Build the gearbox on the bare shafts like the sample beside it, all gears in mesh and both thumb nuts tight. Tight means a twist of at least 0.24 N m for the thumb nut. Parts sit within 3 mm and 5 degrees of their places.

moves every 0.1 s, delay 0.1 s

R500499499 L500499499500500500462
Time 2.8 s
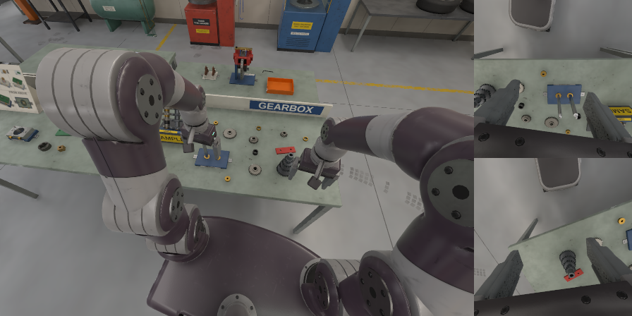C556 R559632316500600500405500531094e557530262 L473630342501600500405501532094e468529289

R500501502501504501500 L505501501500496499500
R499503505503510503500 L514503504500490497500
R499507511506518505500 L526506508499481495500
R498510516508525508500 L536509511498473493500
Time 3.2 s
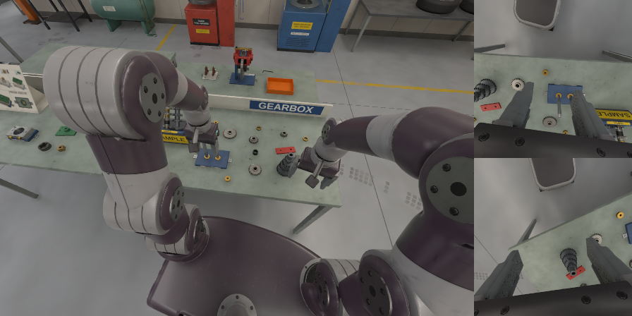C556 R558633318498600503409497540094e557530263 L477631344503600500403503522056e469529291

R498512519509529511500 L543511513497469491500
R498511520508531513500 L545511515496467490500
R498511520507531514500 L545511515495467490500
R497511520507531515500 L544510514494467490500
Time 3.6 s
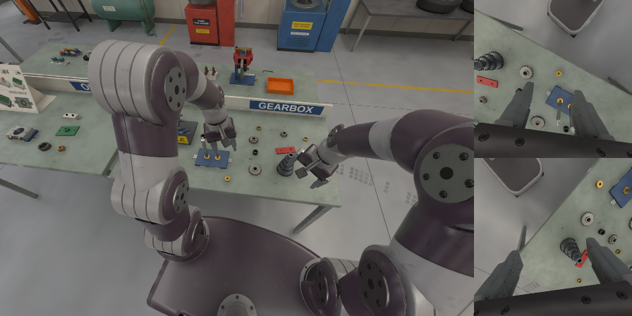C556 R557638326486598517435478572094e559532266 L494636349515599499404514477056e472532300

R497511519506530516500 L544510514493467490500
R498510519505530517500 L545510514492467490500
R498510520504529518500 L545510514491468490500
R498510520504528519500 L545510514490468490500
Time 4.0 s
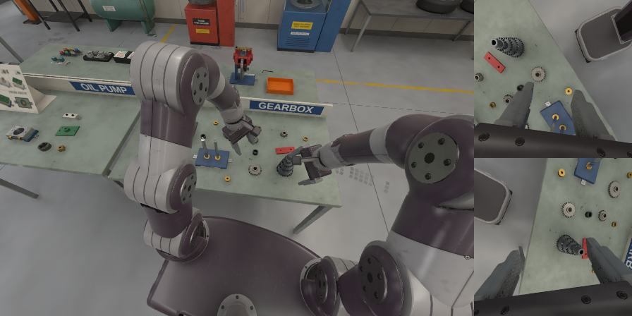C556 R556643334475591532478462590094e562535272 L512640356528596498427520435056e479537309

R497509520503527521500 L544510514488468490500
R498509519502527522500 L544510514487469491500
R498509519501526523500 L541509513487471491500
R497509520500525524500 L538508512488474492500
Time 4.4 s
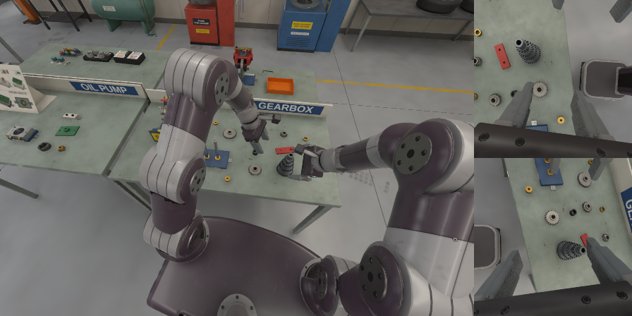C556 R556648342465581546525461588094e565542277 L530645362541591496465512407056e486544318

R497509520500524525500 L530506510490479493500
R498509519499523526500 L522504507493485495500
R498508518498521525500 L512502503496491497500
R498507516498518523500 L505500500498496498500
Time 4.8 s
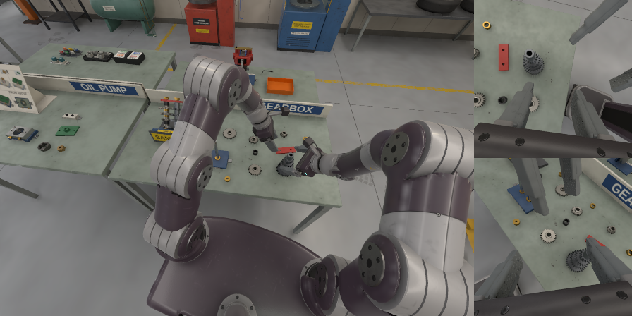C556 R555652351456568558564479573094e569550284 L542648366549587497492501400056e491550323

R498504513499514519500
R498503509499510515500
R499502505500506509500
hold
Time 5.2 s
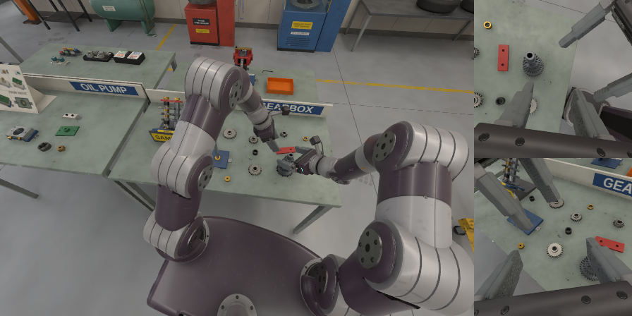C556 R554655356451558565580499560094e572557290 L542648366550587497494500400056e491550323

hold
R499498499500500500500
hold
R499499499
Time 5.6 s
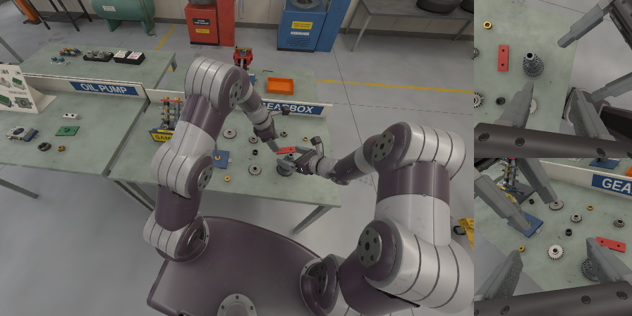C556 R554654356451557566580500559094e573558291 L542648366550587497494500400056e491550323

L499498499
hold
hold
L499499498
B505498498
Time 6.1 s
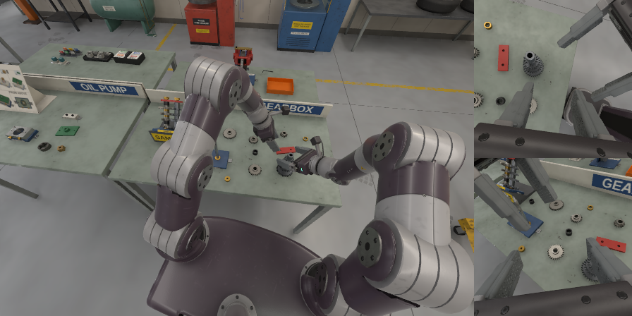C556 R554655356451557566580500559094e573558291 L542647366550587497494500400056e491550323

B516494494
B531489489
B542484485
B546482484
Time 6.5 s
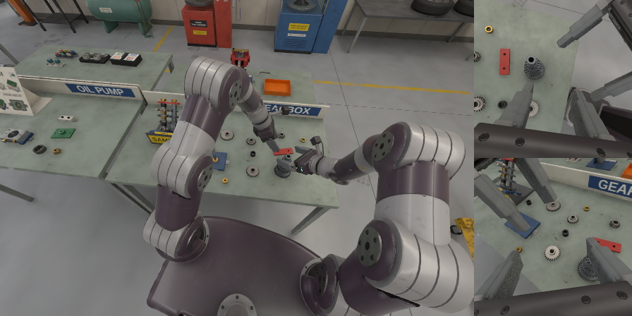C556 R555654357452557566580499559094e575558294 L543646367550586497494500400056e493550326

B543483485
B533488488
B517494493
hold
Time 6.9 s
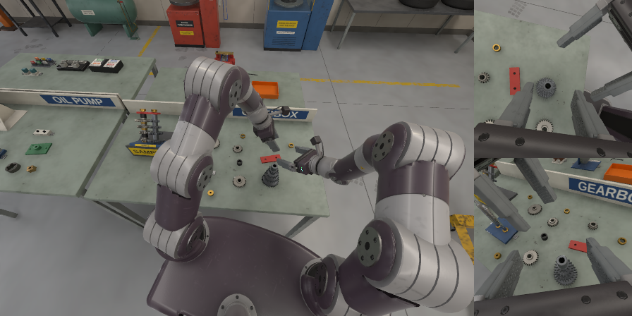C557 R553655355451557565580501560094e570558288 L541648365549587496494499400056e489550320

hold
hold
hold
hold
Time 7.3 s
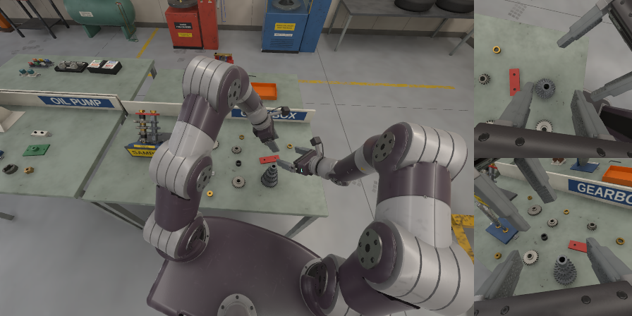C556 R554654356451557566580500560094e574558292 L542646366550586497494500400056e492550324

hold
hold
hold
hold
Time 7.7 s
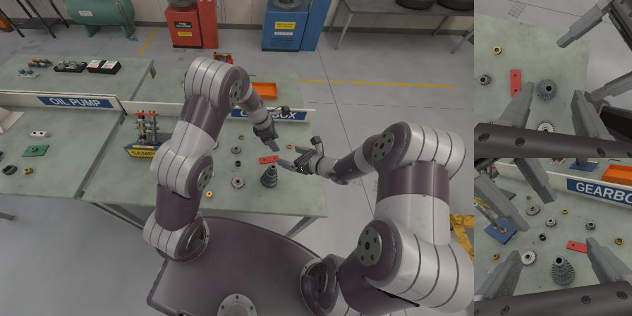C557 R554655356451557566580500560094e572558290 L542648365550587496494500400056e490550322

hold
hold
R500504500e500505501 L500504501e500505501
R500510499e500511500 L500510500e500511500
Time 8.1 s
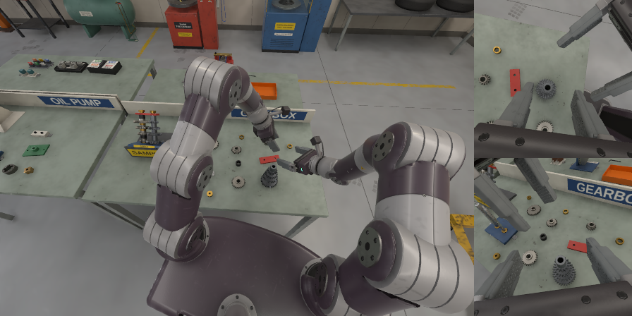C556 R554654356451557566580500559094e573558291 L542647366550587497494500400056e491550323

R499516498e500518500 L499516498e500518500
R499521499e500522501 L499521498e500522501
R499526499e501527503 L499526498e501525503
R500526499e501526503 L500526499e501525503
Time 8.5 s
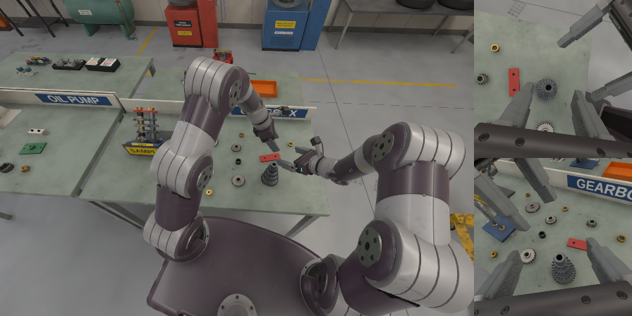C556 R554655356451557566580500559094e573558291 L542648366550587497494500400056e491550323

R500523499e501523501 L500523500e501523501
R500521499e500522500 L500520499e500522500
R499520499e500522500 L499520498e500522500
R499520498e500522500 L499520498e500522500
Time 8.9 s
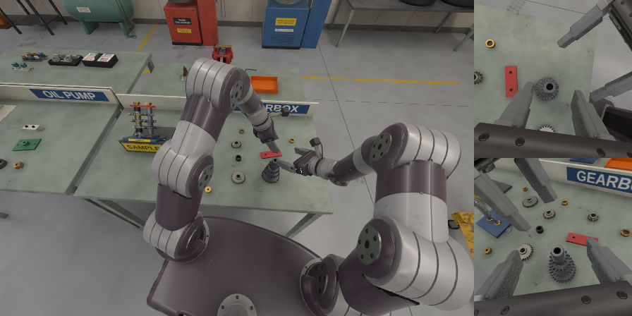C556 R554656356451557566580500559094e573559291 L542649366550587497494500400056e491551324

R499520499e500522500 L499521499e500523501
R500522499e500523501 L499522500e500523501
R500521499e500522501 L500521500e500523501
R499520499e500521500 L500520499e500522500
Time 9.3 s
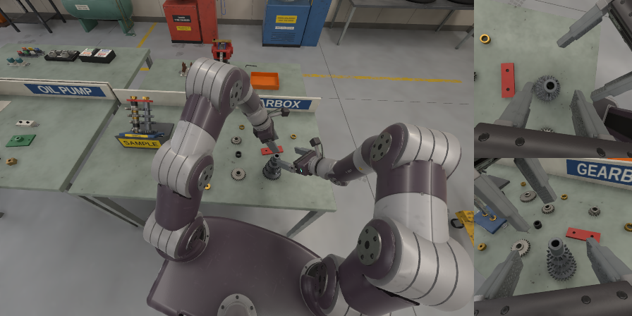C556 R554656356451557566580500560094e573559292 L542649366550587497494500400056e491551324

R499520499e500521500 L500520498e500522500
R499521499e500522500 L499520498e500522500
R500519499e500521499 L499518499e500521500
R500513499e499516497 L499514500e499518498
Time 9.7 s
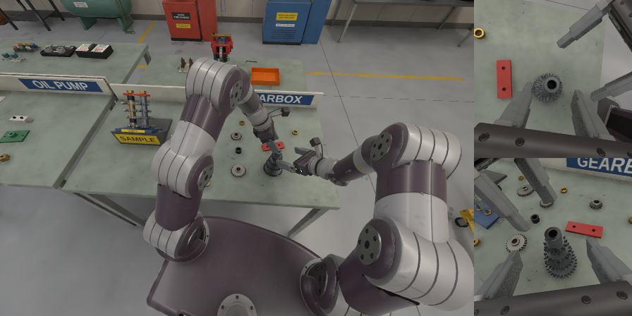C556 R554656356451557566580500559094e573559292 L542649366550587497494500400056e491551324

R500507499 L500507499e499511499
R499502499
hold
hold
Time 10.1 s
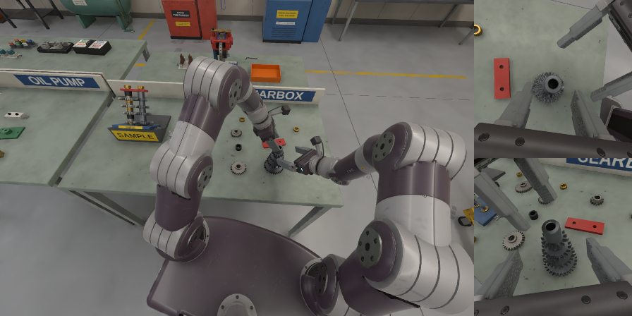C556 R554654356451557566580500560094e573558291 L542647366550587497494500400056e491550323

hold
R499501500 L500501500500500500490
R498509502 L503504499
R496519505 L506509499
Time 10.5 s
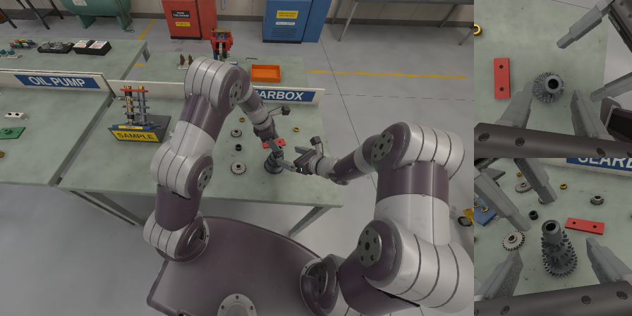C556 R554655356451557566580500560094e573558291 L542648366550587497494500400046e491550323

R494530508 L510514499
R492537511 L512517499
R490539513 L510518499
R489538513 L507515499
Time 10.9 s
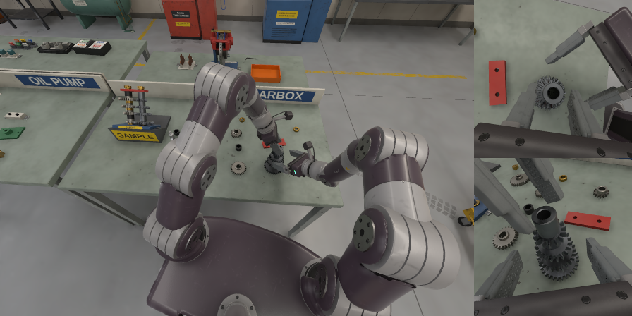C556 R551668361451557565580501560094e573568298 L547654366550587496494500400046e494554325

R488532514 L503511498
R488525514 L500507498
R490516511
R493509507
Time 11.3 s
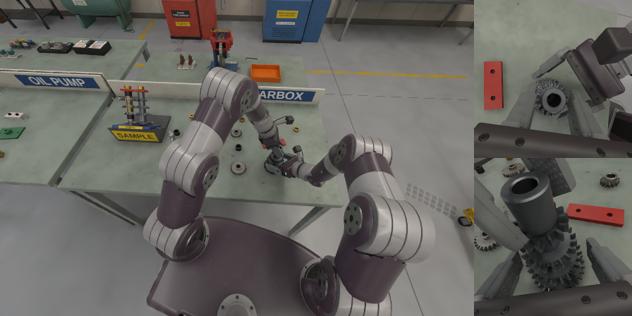C556 R547681366451557565580501560094e570581305 L548659365550587497494500400046e497557327

R497503504
R499500501 L500499499
hold
hold
hold
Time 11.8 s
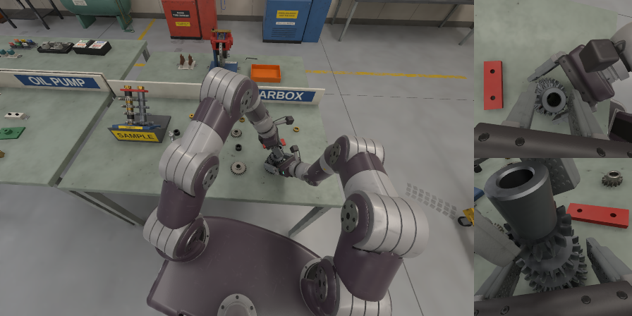C556 R546683368451557566580500560094e569584307 L548658365550587497494500400046e497558327

hold
hold
R499498499
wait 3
R500499499500500500460 L500499499500500500460
R500499499500500500460 L500499499500500500460
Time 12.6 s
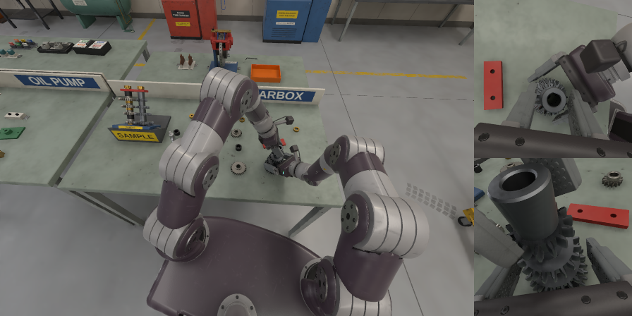C556 R545683368451557566580500560094e569584307 L548658365550587497494500400046e497558327

R500499499500500500460 L500499499501500500460
R500499499500500500490 L499499499500500500490
R500499499500501500490 L499499499500500500490
R500499499500501500490 L499499499500499500490
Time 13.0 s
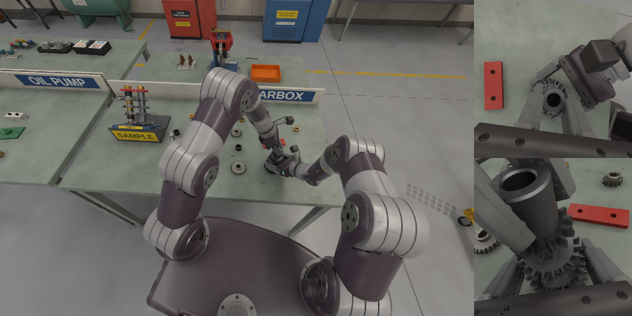C556 R545683368451557566580500560081e569584307 L548658365550587497493500400029e497557327

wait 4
R500498499 L499498500
R500495499e500496501 L499495500e500497501
R500489499e500490501 L499489500e500491502
R500481500e500484500 L500481500e500484501
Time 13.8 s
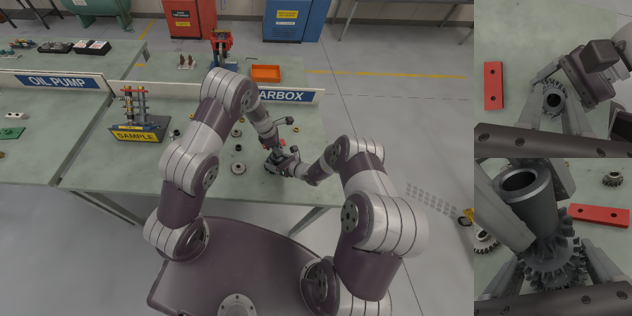C556 R545683367451558565580501560081e569584306 L548659365550587496493500400029e496558327

R500475499e500479499 L499475499e500479500
R501469497e500473498 L499471497e499476499
R501466498e500470498 L499468498e498474499
R500468499e500472499 L499467499e498474499
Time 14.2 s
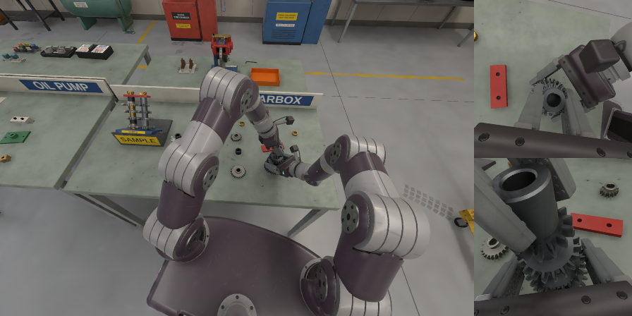C556 R545682367451558565580501560081e569584306 L548658365550587496493500400029e496558326

R500472499e500476500 L498472500e499476500
R500474498e500477500 L499474499e499477501
R500474499e500477500 L499474499e500477501
R500473498e500477500 L499473499e500477501
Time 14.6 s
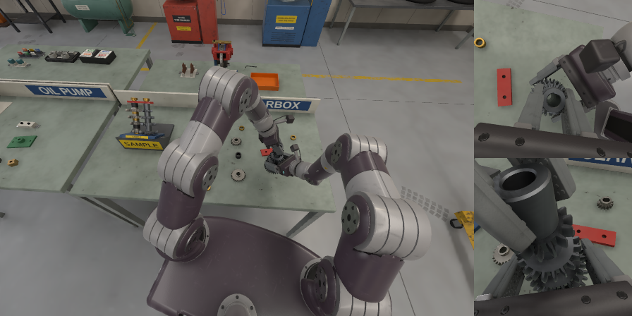C556 R545681367451558565580501560081e569583306 L548657365550587496493500400029e496558326

R500474498e500477500 L499474498e500477501
R500474498e500477500 L499474498e500477501
R500474498e500477500 L499474499e500477501
R501474498501502499500e500477500 L499474499e500478501
